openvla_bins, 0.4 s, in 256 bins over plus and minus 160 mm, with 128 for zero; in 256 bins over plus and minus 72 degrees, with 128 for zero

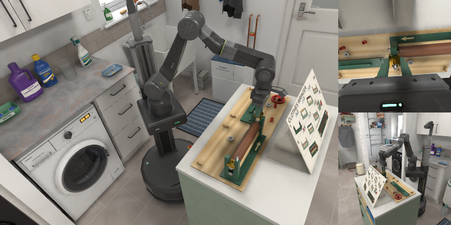R 427 -2 1054, 15 74 66, -58 60 -55, 29. Base. Camera 937, -15 -74 -66

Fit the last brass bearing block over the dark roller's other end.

131 147 145 128 128 128 0 128 128 128
